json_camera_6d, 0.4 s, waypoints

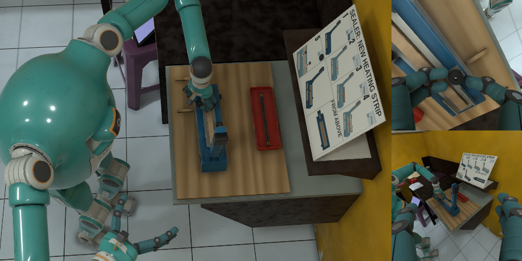R -116 208 1315, 53 -56 63, 82 54 -21, 126, tips 0 -75 146, 12 74 147, -12 74 147. L 13 -97 1977, -3 45 89, -83 -51 23, 25, tips 0 22 129, 12 -21 132, -12 -21 131. Base. Camera 1816, 2 -45 -89
{"right": {"position": [-0.116, 0.208, 1.315], "rotation": [0.220, -0.628, -0.746, 0.817, 0.536, -0.210], "gripper": 0.126, "thumb": [0.000, -0.075, 0.146], "index": [0.012, 0.074, 0.147], "middle": [-0.012, 0.074, 0.147]}, "left": {"position": [0.013, -0.097, 1.977], "rotation": [-0.557, 0.734, -0.389, -0.830, -0.506, 0.234], "gripper": 0.025, "thumb": [0.000, 0.022, 0.129], "index": [0.012, -0.021, 0.132], "middle": [-0.012, -0.021, 0.131]}, "base": [0.000, 0.000, 0.000]}

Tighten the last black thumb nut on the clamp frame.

{"right": {"position": [-0.117, 0.207, 1.315], "rotation": [0.219, -0.627, -0.748, 0.818, 0.536, -0.209], "gripper": 0.126, "thumb": [0.000, -0.075, 0.146], "index": [0.012, 0.074, 0.147], "middle": [-0.012, 0.074, 0.147]}, "left": {"position": [0.013, -0.097, 1.976], "rotation": [0.306, 0.851, -0.426, -0.952, 0.263, -0.160], "gripper": 0.026, "thumb": [0.000, 0.021, 0.130], "index": [0.012, -0.020, 0.131], "middle": [-0.012, -0.021, 0.131]}, "base": [-0.001, 0.000, 0.000]}
